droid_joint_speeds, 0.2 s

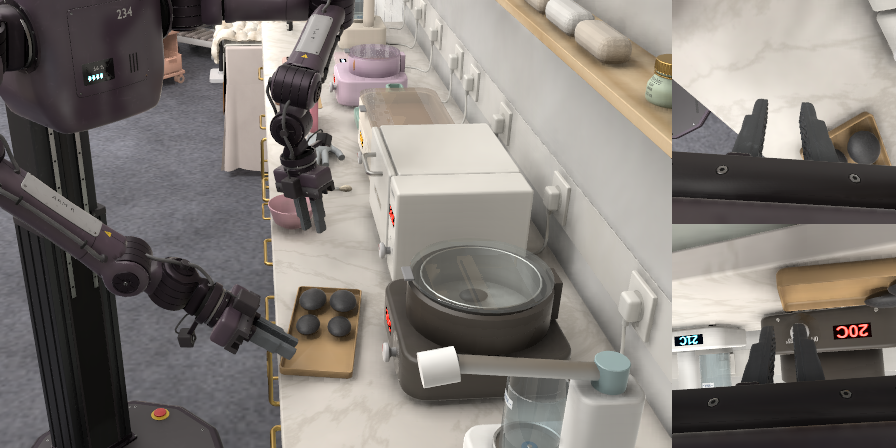R joints 76 37 -123 83 13 -13 90, 646 -86 57, 71 49 -51, -57 82 0, 15. L joints 90 47 -109 113 -74 -19 66, 440 210 93, 16 11 -98, 99 1 16, 28. Torso joints 867. Camera 1432 -926 865, -57 69 -45, 77 64 1

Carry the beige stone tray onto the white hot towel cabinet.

[0.00, 0.00, 0.00, 0.00, 0.00, 0.00, 0.00, 0.86, 0.02, -0.34, 0.00, -0.37, 0.01, 0.10, -0.70, 0.75, 0.000]
